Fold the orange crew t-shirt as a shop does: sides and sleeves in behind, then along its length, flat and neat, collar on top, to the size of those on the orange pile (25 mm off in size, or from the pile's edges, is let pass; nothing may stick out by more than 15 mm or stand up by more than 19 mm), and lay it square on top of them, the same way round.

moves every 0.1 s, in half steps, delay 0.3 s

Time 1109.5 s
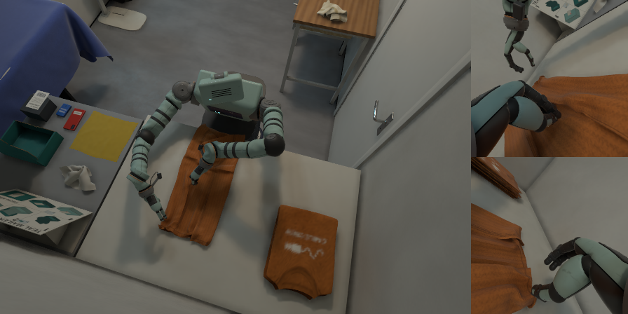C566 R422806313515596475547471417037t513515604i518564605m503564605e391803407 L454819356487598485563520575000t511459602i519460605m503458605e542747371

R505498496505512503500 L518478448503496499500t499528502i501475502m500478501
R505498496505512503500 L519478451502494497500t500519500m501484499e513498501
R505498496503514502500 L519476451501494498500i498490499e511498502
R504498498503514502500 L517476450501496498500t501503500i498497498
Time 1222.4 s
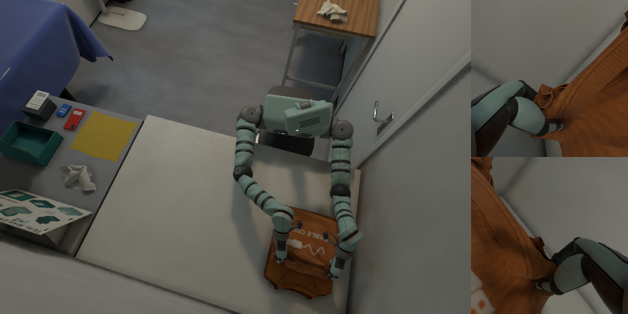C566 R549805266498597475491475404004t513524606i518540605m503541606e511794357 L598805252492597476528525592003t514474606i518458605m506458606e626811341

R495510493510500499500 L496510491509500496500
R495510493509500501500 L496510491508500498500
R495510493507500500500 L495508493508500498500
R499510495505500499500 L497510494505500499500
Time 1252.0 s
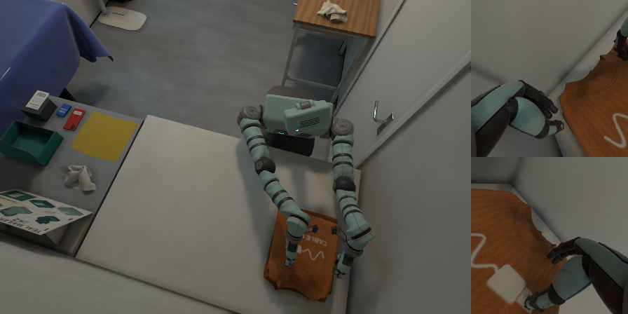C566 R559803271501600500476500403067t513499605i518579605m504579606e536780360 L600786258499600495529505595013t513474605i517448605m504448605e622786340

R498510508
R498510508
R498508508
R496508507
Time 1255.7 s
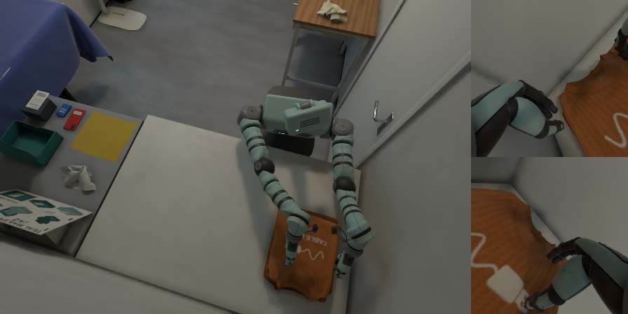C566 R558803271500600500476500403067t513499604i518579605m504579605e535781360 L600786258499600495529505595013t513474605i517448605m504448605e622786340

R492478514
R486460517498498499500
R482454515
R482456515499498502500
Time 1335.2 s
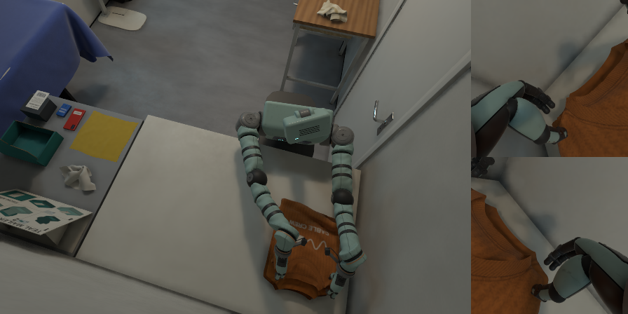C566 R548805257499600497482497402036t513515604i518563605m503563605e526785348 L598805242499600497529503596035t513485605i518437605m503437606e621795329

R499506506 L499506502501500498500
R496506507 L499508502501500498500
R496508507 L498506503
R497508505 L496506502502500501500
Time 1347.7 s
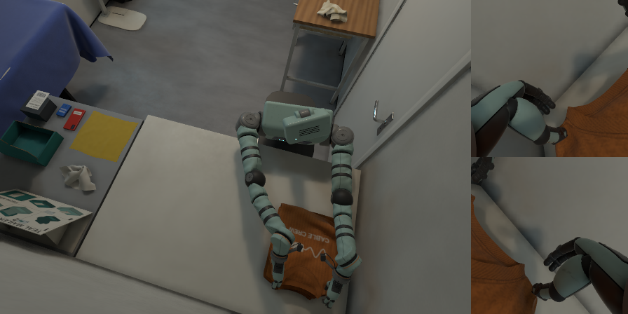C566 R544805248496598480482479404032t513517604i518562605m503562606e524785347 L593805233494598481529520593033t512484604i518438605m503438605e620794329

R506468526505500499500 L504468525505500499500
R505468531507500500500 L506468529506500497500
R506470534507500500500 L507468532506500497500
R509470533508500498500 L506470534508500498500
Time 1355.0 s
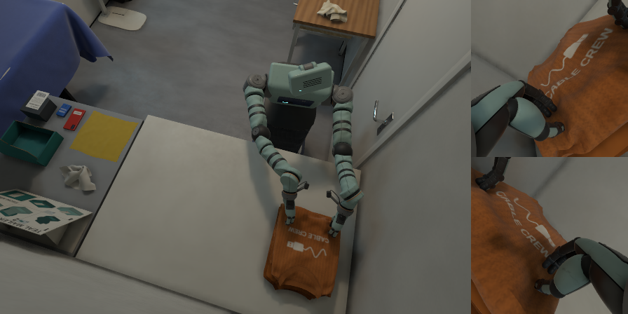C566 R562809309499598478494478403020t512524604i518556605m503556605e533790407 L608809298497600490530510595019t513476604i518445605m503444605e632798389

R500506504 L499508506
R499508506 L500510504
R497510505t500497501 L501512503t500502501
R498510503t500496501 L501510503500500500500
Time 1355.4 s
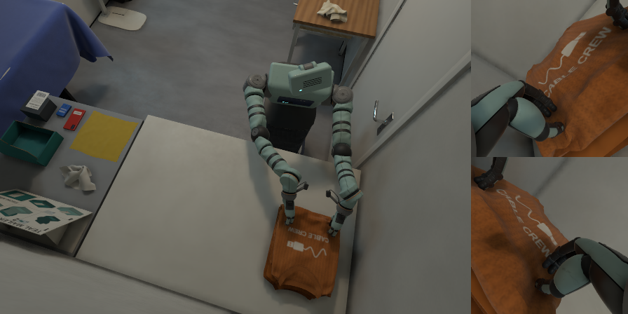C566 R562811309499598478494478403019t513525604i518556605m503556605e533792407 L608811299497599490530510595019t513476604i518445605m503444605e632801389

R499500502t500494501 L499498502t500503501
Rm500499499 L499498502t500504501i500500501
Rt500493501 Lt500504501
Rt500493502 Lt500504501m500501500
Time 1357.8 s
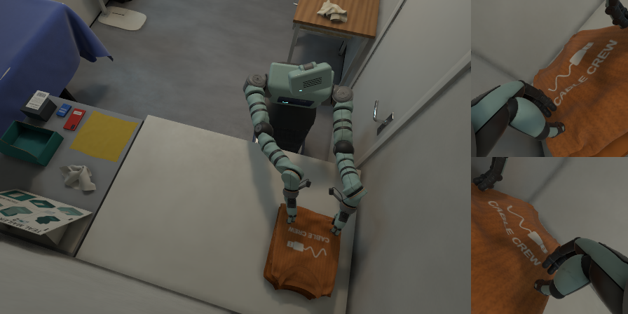C566 R562802309499598478494478403020t513523604i518556605m503555606e536784408 L608802299497599490530510595020t513477605i518444605m503444606e631794389

R498498508
R499498509
R504498521 L490496513501500498500
R508498534503500499500 L480496523504500498500
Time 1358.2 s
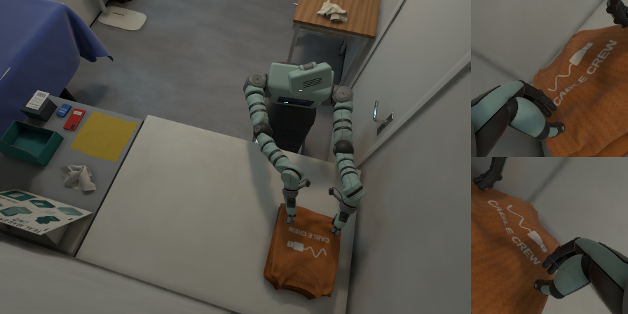C566 R561802309499598478494478403020t513523604i518556605m503555606e535785408 L608802299497599490530510595020t513477605i518444605m503444606e631794389

R508498542 L472496528505500499500
R508496542504500500500 L472494528505500499500
R508496530 L482494520
hold
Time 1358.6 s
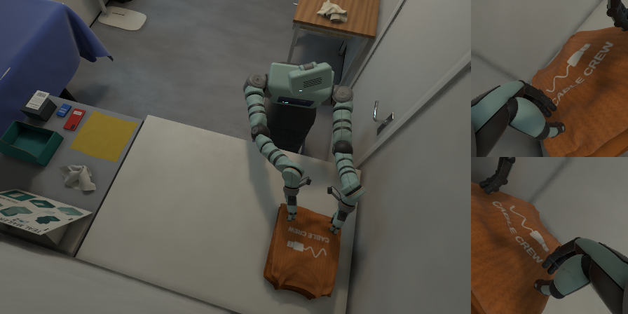C566 R563802312499598479494479402020t513523604i518556605m503555606e532789407 L606802300498600491530509595020t513477605i518444605m503444606e630795389

L500498507
R500498504
hold
hold
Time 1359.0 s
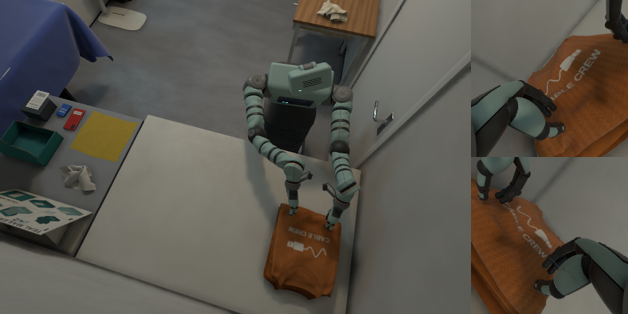C566 R564801318499598480494480402020t513523604i518556605m503555606e529793407 L602801304499600494530506595020t513477605i518444605m503444606e628796389

R498500503 L500500504
R498506503 L500504504502500501500
R500510504498498499500 L498508503
R500508504 L498508503
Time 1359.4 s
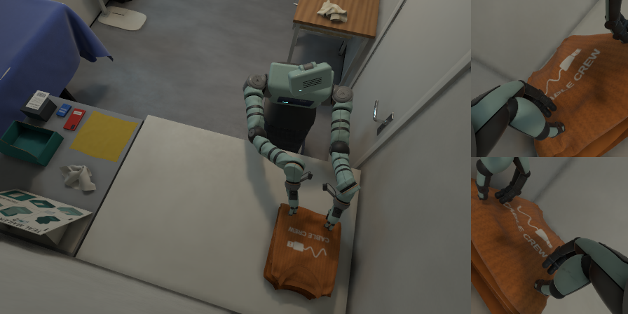C566 R564802318499598481494481402020t513523604i518556605m503555606e529793407 L602801304499600494530506595020t513477605i518444605m503444606e628796389

R498508503 L500508504
R498508503 L500508507
R498508503 L500508507
R500508504 L500508507
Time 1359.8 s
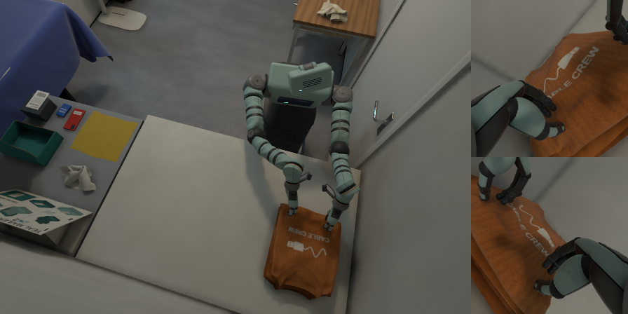C566 R564804318499598480495480402020t513523604i518556605m503555606e528795407 L602804304498600495530506595020t513477605i518444605m503444606e628797389

R500508504 L500508507
R500508504 L499508506
R500508504 L499508506
R498508503 L500508507
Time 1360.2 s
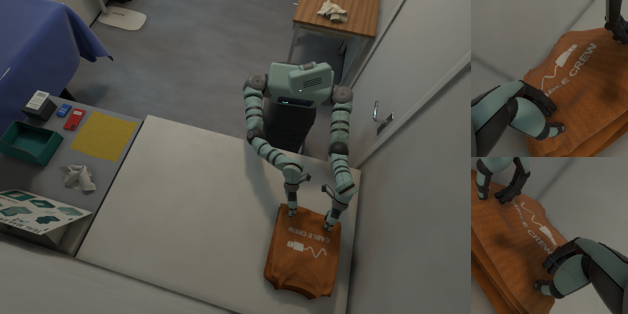C566 R564807318499598480495480402020t513523604i518556605m503555606e528797407 L602806304498600495530506595020t513477605i518444605m503444606e628800389

R498508503 L500508507
R500508504 L500508504
R500508504 L500508504
R498508503 L500508507
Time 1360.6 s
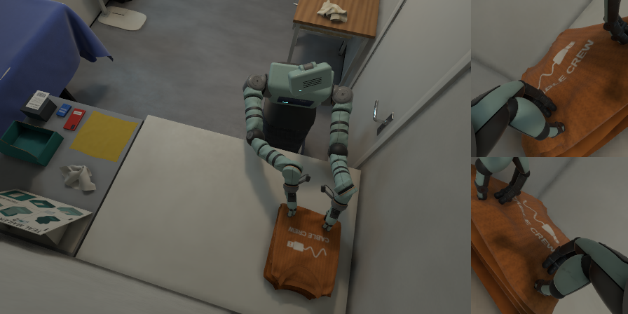C566 R564809318499598480495480402020t513523604i518556605m503555606e527798407 L603809304498600495530506595020t513477605i518444605m503444606e628803390

R498508503 L501508505
R500508504t500499501 L500508504
R500508504t500498501 L500508504m501500499
R499508502 L499506502
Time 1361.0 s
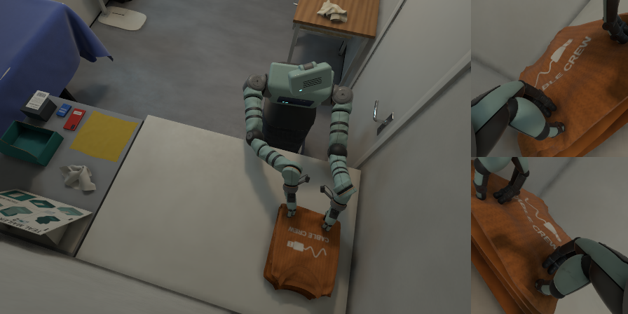C566 R564811318499598480495480402019t513524604i518556605m503555606e527800407 L603811305498600495530506595020t513477605i518444605m503444605e628805390

R499498502t500496501m500501499 L499496502m501500500
Rt500495501i500499500 Lt499500499i500501500
Rt500494501
hold
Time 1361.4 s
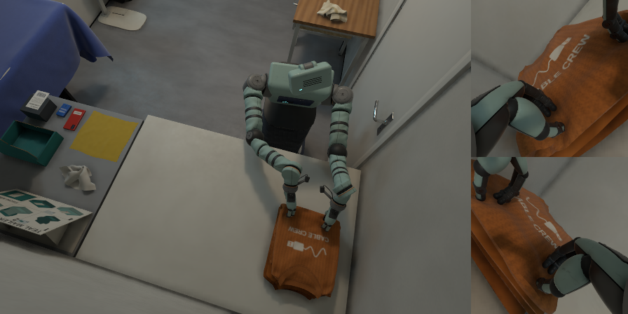C566 R564812318499598480495480402017t513526604i518556605m503555606e527801407 L603812305498600494530506595020t513477605i518444605m504444604e628806390

Rt500494501 Lt499501500
R499500502
Ri500500501m500500501 Lm499499501
hold
R500488504t501494501 L501484503
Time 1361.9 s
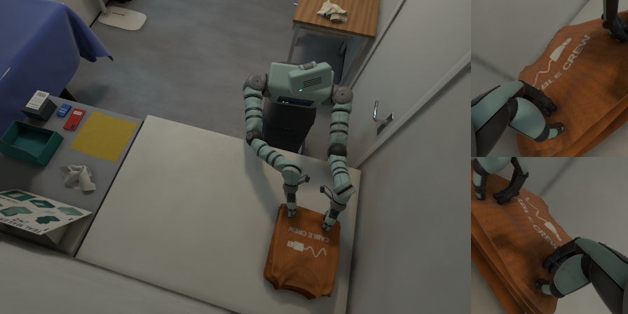C566 R564811318499598480495480402019t512524604i518556605m503556605e527800407 L603812305498600495530506595019t512477604i518445605m504445605e628806390

R500470504i500500499 L501468503t500500501
R500460504i500500499 L500458504t501500500
R500456504t500501500 L499456506
R494458510503504499500t499504500 L501456510
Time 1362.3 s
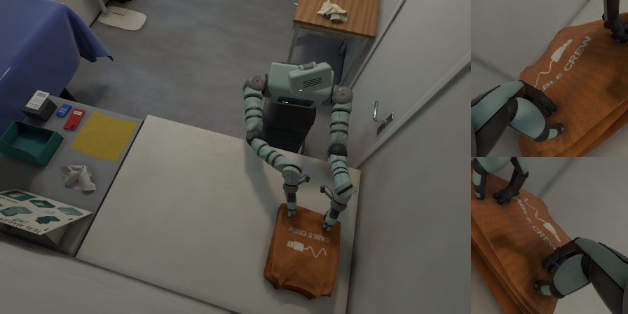C566 R564810318499598480495480402021t513522605i518556606m503556605e527800407 L603811305498600495530506595020t512477604i518445605m503444605e628805390

R489460515507508500500t499504499 L506460513
R488460516507508500500 L510462515
R487462518507508500500 L510462515
R486462520509510501500 L510462515
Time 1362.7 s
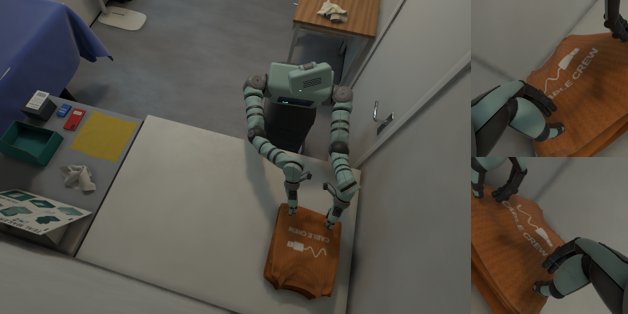C566 R563801318499598482493482402022t513521605i518555605m503556606e529794407 L603801305498600495530506595020t513477604i518445605m503444606e627798389

R486462520509510501500 L509462517
R487462518507508500500 L509460517
R487462518507508500500 L508462514
R491474516507506500500 L505474512
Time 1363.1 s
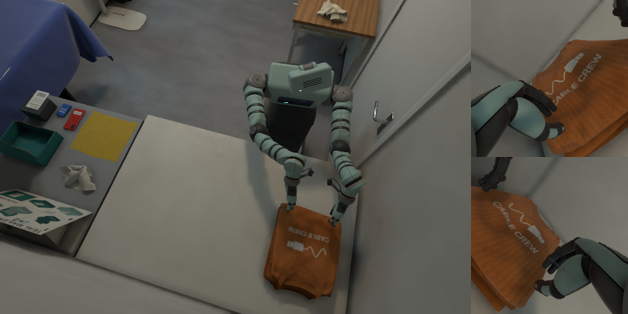C566 R561793322499599488486488402021t512523604i518555605m503556606e531787407 L605793307498600495530506595020t513477604i518445605m503444606e628794389

hold
hold
hold
hold
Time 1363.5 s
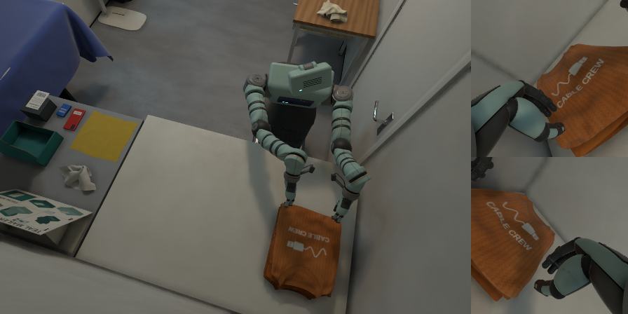C566 R559787324499600494482493402021t512523604i518555605m503556606e533781408 L607787309498600495530506595020t513477604i518445605m503444606e628790389

hold
hold
R498498503 L500496504
hold
R500496504
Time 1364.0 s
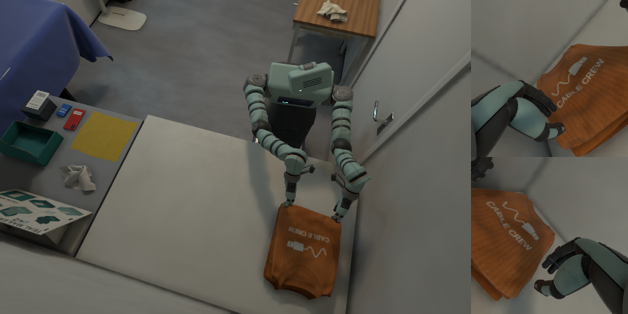C566 R559787324499600494482493402021t512523604i518555605m503556606e533780408 L607787309498600495530506595020t513477604i518445605m503444606e627790389

hold
hold
B502500500
B510500500
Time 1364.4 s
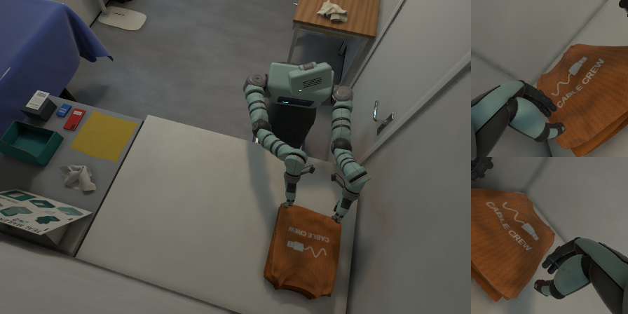C566 R559787324499600494482493402021t512523604i518555605m503556606e534780408 L607787309498600495530506595020t513477604i518445605m503444606e628790389

R498500503 B522500500
B533500500
B540500500
B543500500
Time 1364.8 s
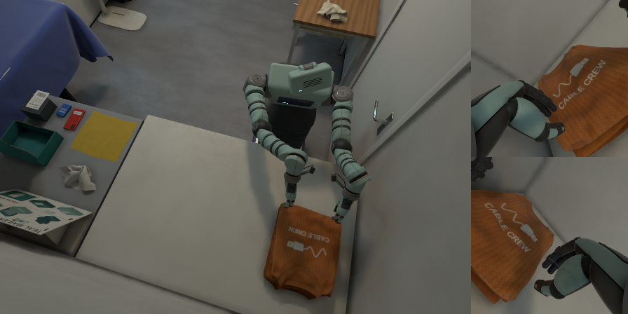C566 R559786322499600493482493402021t512523604i518555605m503556606e533780407 L607786307498600494530506595020t513477604i518445605m503444606e627790387

B540500500
B533500500
B522500500
B510500500
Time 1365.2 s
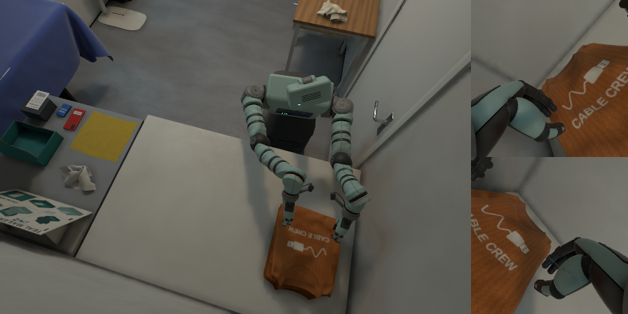C566 R556788305499600494482494402021t512523604i518555605m503556606e531780390 L604788290498600495530505595020t513477604i518445605m503444606e625790371

hold
hold
hold
hold
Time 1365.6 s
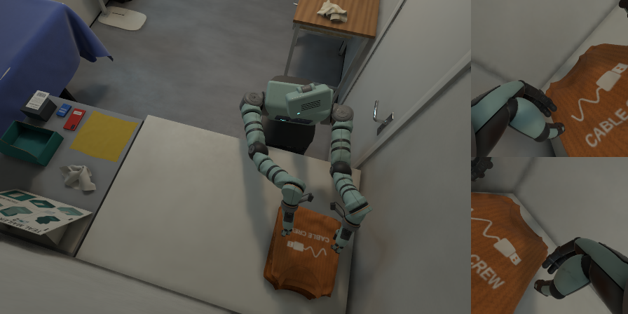C566 R554787295499600494482494402021t512523604i518555605m503556606e529780380 L602787281498600495530505595020t513477604i518445605m503444606e623790361

hold
hold
hold
hold
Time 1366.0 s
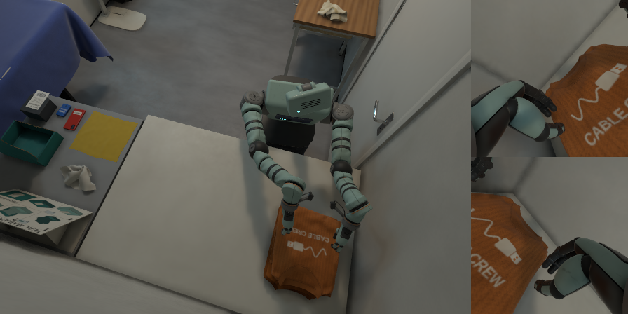C566 R554787296499600494482493402021t512523604i518555605m503556606e529780380 L602787281498600495530506595020t513477604i518445605m503444606e623790361

hold
R504514514t500497500i500504500m500503499
R510528522503500499500t500494500i500507500m500506499
R512532523m500506500
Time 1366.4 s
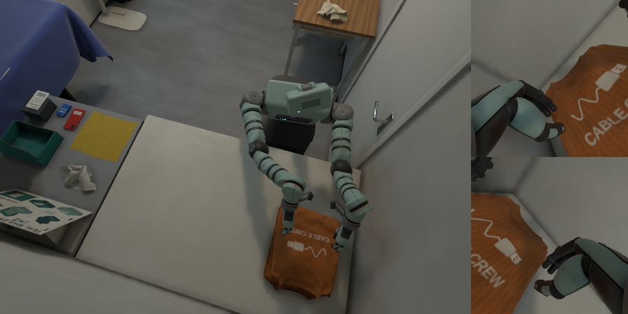C566 R554787296499600494482493402021t512523604i518555605m503556606e529780380 L602787281498600495530506595020t513477604i518445605m503444606e623790361

R514532524503500499500
R514532524503500499500
R514532524504500500500
R513534521505500499500
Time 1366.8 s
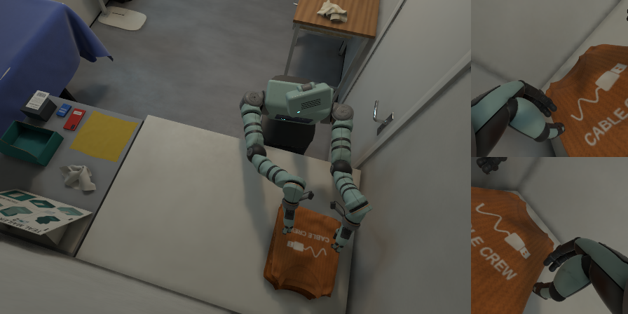C566 R557793299499600495482495402031t512518604i518562605m503562605e527787379 L602787281498600495530506595020t513477604i518445605m503444606e623790361

R511532520
R507518516
hold
hold
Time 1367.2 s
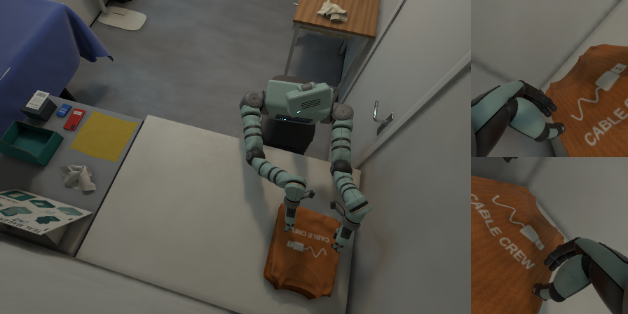C566 R560801303500600497481497402033t512517604i518562605m503562605e527795379 L602787281498600495530506595020t513477604i518445605m503444606e623790361

hold
hold
hold
hold
R499496502
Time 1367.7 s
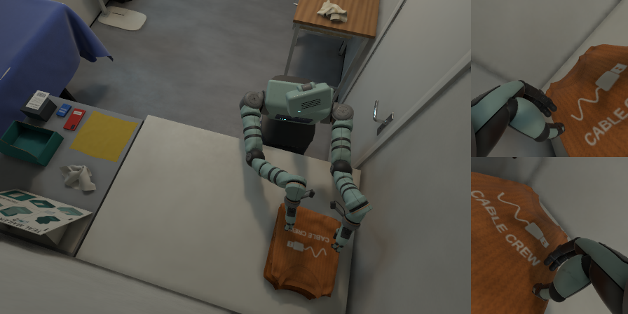C566 R561803304500600498481498402033t512517604i518562605m503562605e526798379 L602787281498600495530506595020t513477604i518445605m503444606e623790361

hold
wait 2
R500500504
R500504504
R499508506
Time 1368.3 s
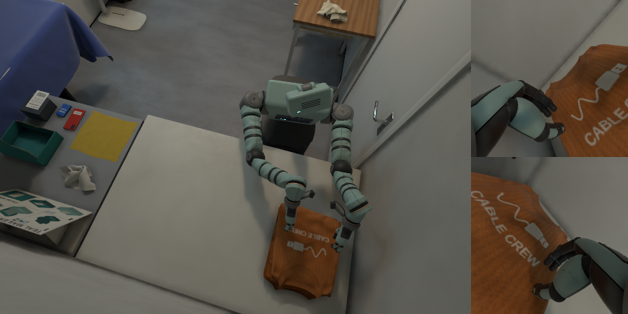C566 R561803304500600498481498402033t512517604i518562605m503562605e527798379 L602787281498600495530506595020t513477604i518445605m503444606e623790361

R499508506
R500508504
R500508504
R500508504
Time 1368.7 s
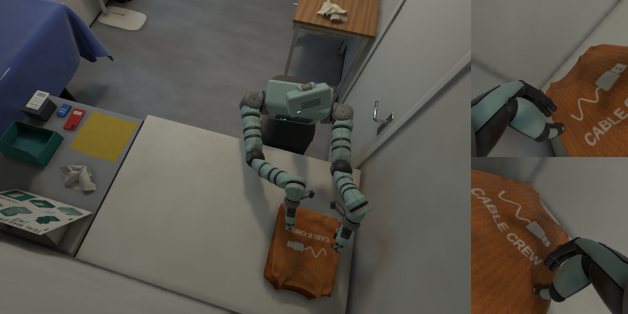C566 R561805304500600498481498402033t512517604i518562605m503562605e526799379 L602787281498600495530506595020t513477604i518445605m503444606e623790361

R500508504
R501506503
R501506503
R500508504
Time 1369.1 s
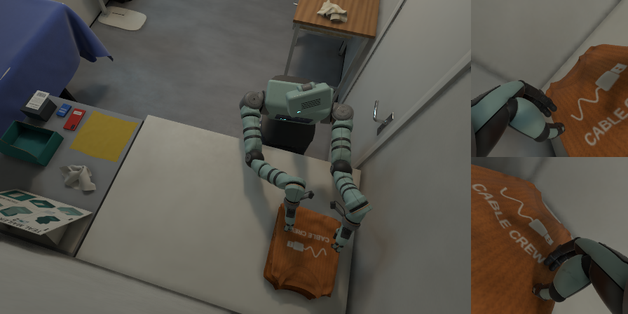C566 R561807304500600498481498402033t512517604i518562605m503562605e526801379 L602787281498600495530506595020t513477604i518445605m503444606e623790361

R500508504
R501508503
R501508503
R500508504
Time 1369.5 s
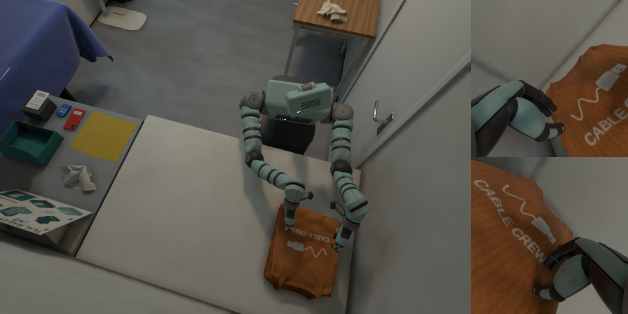C566 R561810304500600498481498402033t512517604i518562605m503562605e526803380 L602787281498600495530506595020t513477604i518445605m503444606e623790361

R500506504
R500506504
R500506504t501499501
Ri500499501
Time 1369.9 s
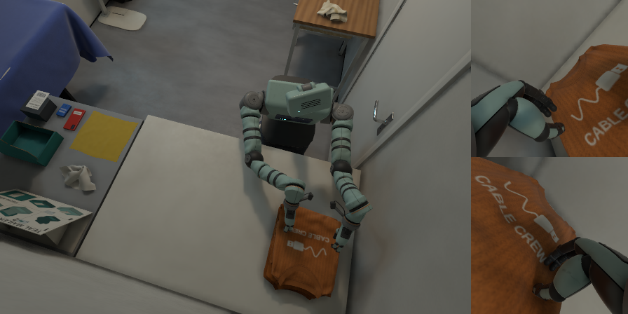C566 R561812304500600498481498402033t512517604i518563605m503562605e525804380 L602787281498600495530506595020t513477604i518445605m503444606e623790361

Rt501498501m500499500
hold
Rt501497500
R499498502502500501500
R499486502t501497500i500499499
R500476504t501497500i500499499
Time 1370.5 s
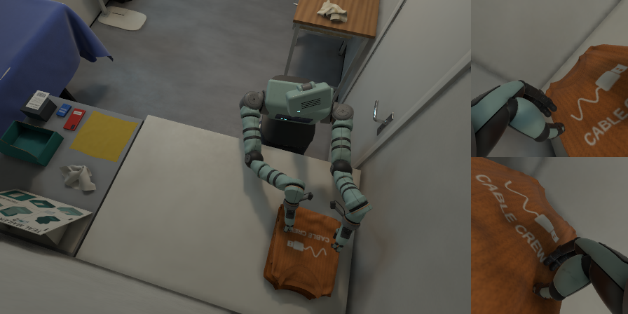C566 R561812304500600497481497402032t512518605i518563606m503563605e525805380 L602787281498600495530506595020t513477604i518445605m503444606e623790361

R500468504
R500466504t500499500
R499468506t499501500i500501500
R499478506
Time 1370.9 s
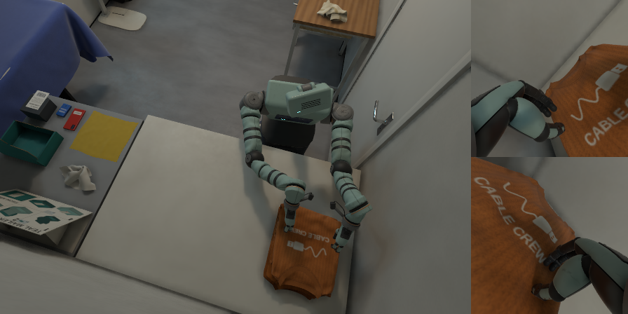C566 R561810304499600498481498402033t513516604i518561605m503562605e526803380 L602787281498600495530505595020t513477604i518445605m503444606e623790361

R500488504
Rt500501500
hold
hold
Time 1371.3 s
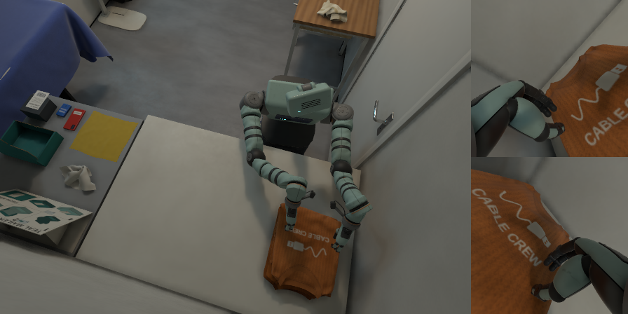C566 R561804304499600498481498402034t513515604i518562605m503562605e527799379 L602787281498600495530506595020t513477604i518445605m503444606e623790361

R497496494498500499500
R495496481496500500500
R493494473496498500500
R493494473496498500500
R493496473495500501500
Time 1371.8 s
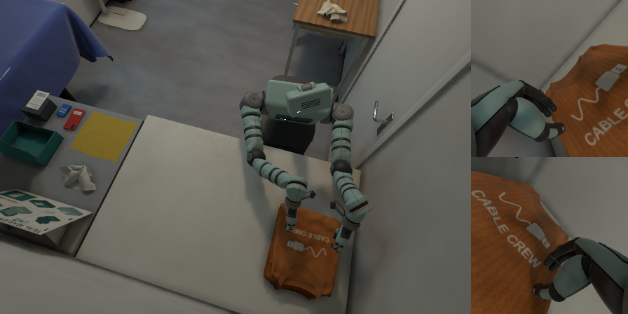C566 R561804303499600498482498402033t513516604i518562605m503562605e528798379 L602787281498600495530506595020t513477604i518445605m503444606e623790361

R494494471493498500500
R494494471
R493496473496500500500
R494496483495500501500
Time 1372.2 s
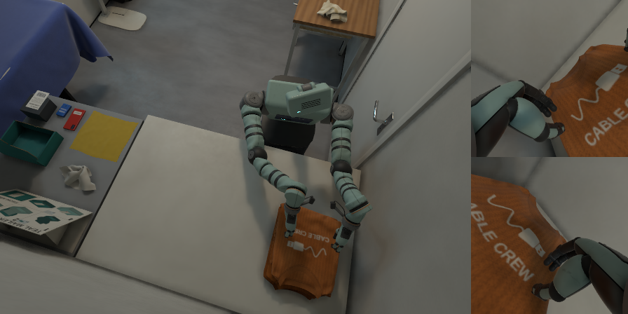C566 R560803296499600495482495402033t513516604i518562605m503562605e529792379 L602787281498600495530506595020t513477604i518445605m503444606e623790361

R496496495
R498496503
R499496506498500499500
hold
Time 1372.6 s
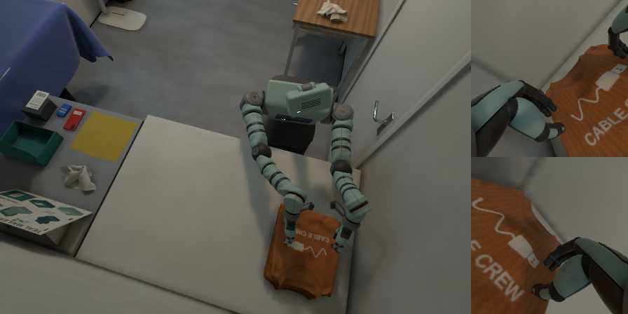C566 R559803289498600492483492402033t513516604i518562605m503562605e533786380 L602787281498600495530506595020t513477604i518445605m503444606e623790361

hold
R498500508
R498506508
R498508508
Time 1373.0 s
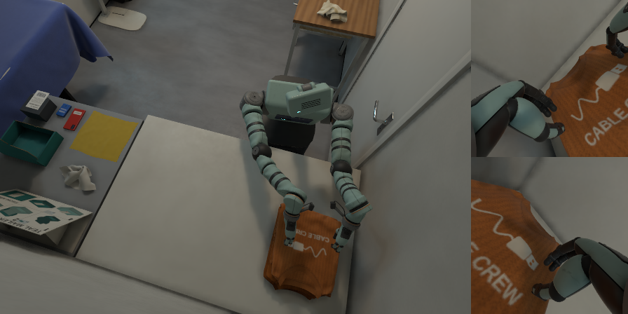C566 R559803289499600491483491402033t513516604i518562605m503562605e533785380 L602787281498600495530506595020t513477604i518445605m503444606e623790361

R498510508
R498510508
R499508506
R499508506
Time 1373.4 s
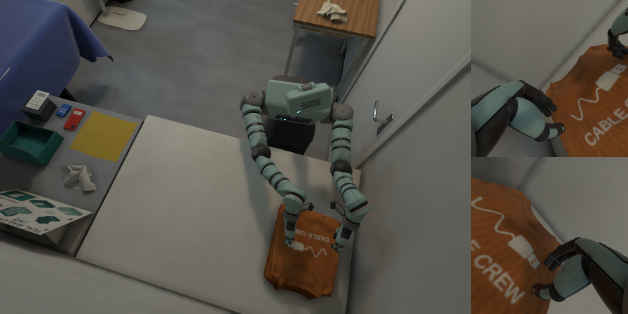C566 R559804289499600491483491402033t513516604i518562605m503562605e532787380 L602787281498600495530506595020t513477604i518445605m503444606e623790361

R499508506
R499508506
R500508504
R500508504
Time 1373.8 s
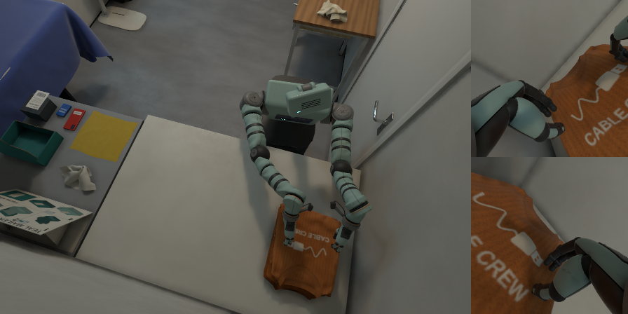C566 R559807289499600491483491402033t513516604i518562605m503562605e531790379 L602787281498600495530506595020t513477604i518445605m503444606e623790361

R499508506
R499508506
R499508506
R499508506
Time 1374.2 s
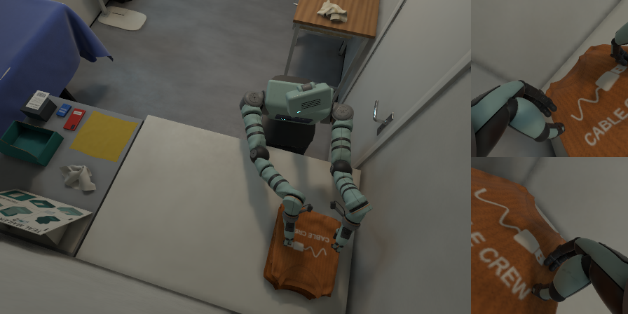C566 R559809289499600491483491402033t513516604i518562605m503562605e531791379 L602787281498600495530506595020t513477604i518445605m503444606e623790361

R499508506
R500508504
R498508503
R498498503m500501500
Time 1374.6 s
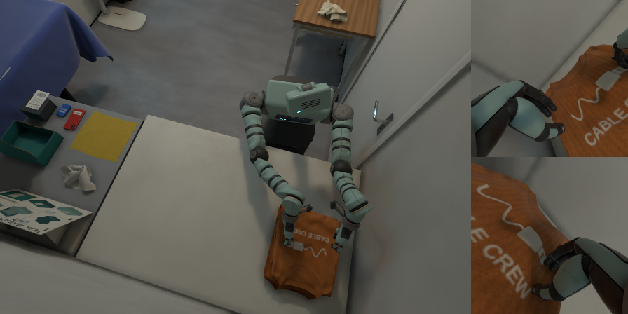C566 R559811289499600491483491402033t513517604i518562605m503562605e530793379 L602787281498600495530506595020t513477604i518445605m503444606e623790361

hold
hold
hold
hold
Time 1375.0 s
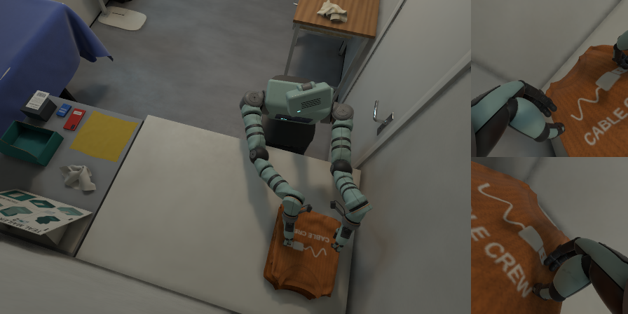C566 R559812289499600491483491402032t513517604i518562605m503562605e531793379 L602787281498600495530506595020t513477604i518445605m503444606e623790361

hold
R498488503
R499476506t501499501
R499472506
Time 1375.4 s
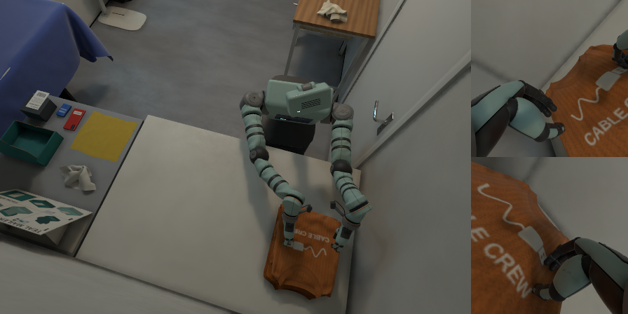C566 R559812289499600491483491402033t512517604i518562605m503562605e531793379 L602787281498600495530506595020t513477604i518445605m503444606e623790361

R499470506
R499470506
R499472506t500501499
R499482506
